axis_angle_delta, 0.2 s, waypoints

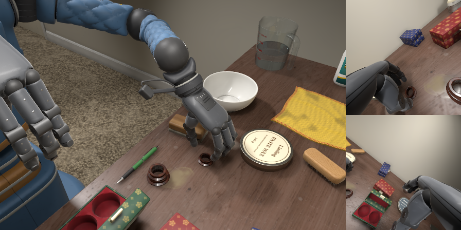R 596 -28 287, 0 0 -100, 100 0 0, 96, tips 17 -13 122, 29 106 124, 6 107 125, -18 107 121. L 685 273 45, 0 0 -100, -100 0 0, 43, tips 17 -17 124, 26 -76 124, 6 -77 124, -15 -77 121. Camera 921 -139 539, -48 60 -64, 79 61 -2

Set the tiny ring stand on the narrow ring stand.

right position: 0.0 0.0 0.0; rotation: 0.67 -0.73 -0.15 0.1
left position: 0.1 0.0 -1.1; thumb: 0.0 0.0 0.0; index: 0.0 0.0 0.0; middle: 0.0 0.0 0.0; ring: 0.0 0.0 0.0
